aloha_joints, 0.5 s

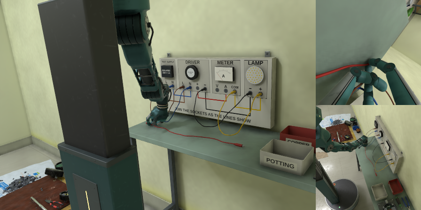R joints -30 38 45 5 -78 -52, 525 362 852, 12 72 -69, 11 68 73, 17, tips 0 29 106, 9 5 154, -10 6 154. Torso joints 745. Base. Camera -543 -621 1357, 73 63 -26, 63 -77 -9
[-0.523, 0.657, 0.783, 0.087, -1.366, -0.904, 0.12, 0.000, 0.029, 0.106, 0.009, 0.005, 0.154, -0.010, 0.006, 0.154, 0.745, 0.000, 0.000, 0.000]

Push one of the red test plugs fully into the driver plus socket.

[-0.575, 0.501, 1.098, 0.080, -1.525, -0.839, 0.01, 0.000, 0.029, 0.106, -0.009, -0.005, 0.143, 0.003, -0.002, 0.146, 0.745, 0.000, 0.000, 0.000]
